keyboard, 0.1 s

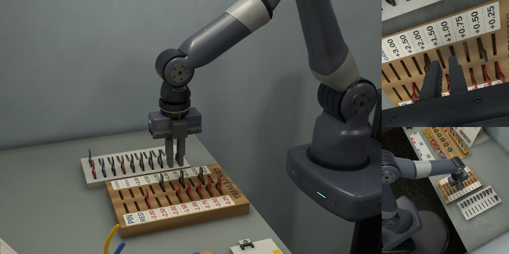R -35 522 961, 0 100 0, 95 1 32, 13. Camera 609, 0 41 91, 100 0 0

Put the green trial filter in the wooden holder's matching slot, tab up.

> a20 w9
